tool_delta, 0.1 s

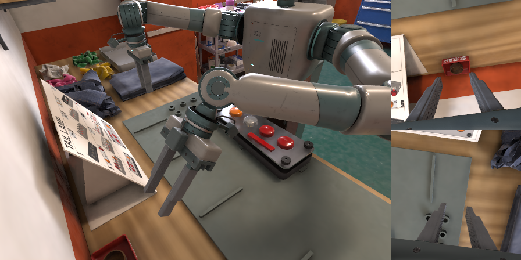R -222 409 808, 0 100 0, -55 0 84, 42. L -106 400 281, -53 77 -37, 57 0 -82, 58. Base. Camera 546, -4 62 78, 100 7 0

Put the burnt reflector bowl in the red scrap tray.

done
